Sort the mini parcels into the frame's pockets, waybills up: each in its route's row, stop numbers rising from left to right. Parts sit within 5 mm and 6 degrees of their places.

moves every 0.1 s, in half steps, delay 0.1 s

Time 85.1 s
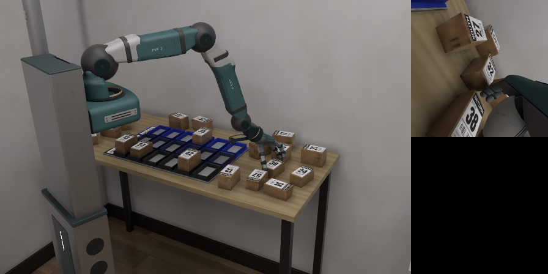C523 R559694637535589471563500578096t514484621i521608623m504609624e492565615

R499518502t501505502i500496502m500495501
R497522505
R502500501500500500500t503507503m500496501
Ri500497501m500494500
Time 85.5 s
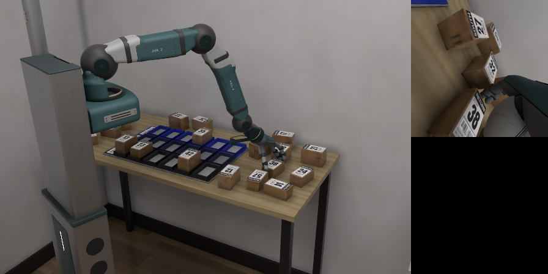C523 R559695635533589470563503578096t512485621i521605624m504604625e492565614

Ri500501499m500494500
R495502509t502504501m500494500
Ri500503499m500494500
Ri500504499m500494501
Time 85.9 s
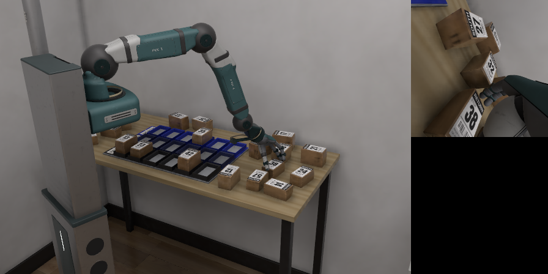C523 R560694636534589471563502578096t514490623i521606624m504597625e492565614

Rt501509501m500494500
Rt500509501m500495500
R497500501t500499500i500495502m500509500
R495492504501500498500t500490498i500499500m501518499
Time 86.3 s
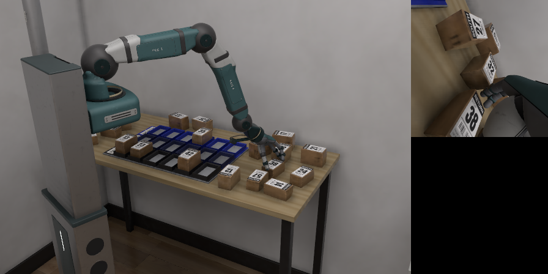C523 R559694636534589471563501578092t515494624i521608624m504595625e492565615

R493480508504500497500t501488497i500501499m501520497
R496480507t501494498m500509498
R498488503t500500499m500499500
Rt500501500
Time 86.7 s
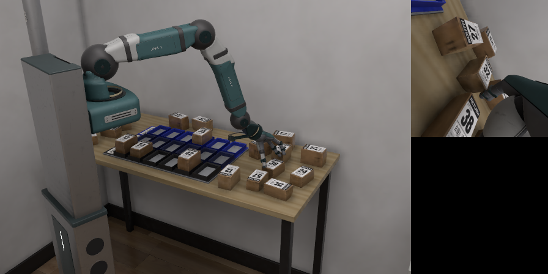C523 R558691638535589472563499578096t515484621i521604625m504612623e491562615

hold
hold
R501504498
R502508497499500502500
